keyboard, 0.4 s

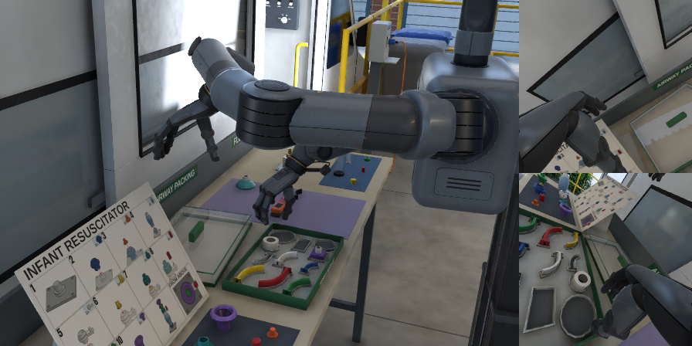R 65 708 1477, -4 100 -2, -89 -4 -46, 48, tips 16 14 124, 26 79 125, 6 79 125, -13 41 67. L -142 443 1235, 0 100 0, 97 0 -23, 96, tips 17 13 122, 29 -106 123, 6 -107 125, -18 -107 121. Camera 1624, 1 37 93, 100 -3 0

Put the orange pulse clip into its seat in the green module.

R> d8 r1 w85 e28 x1
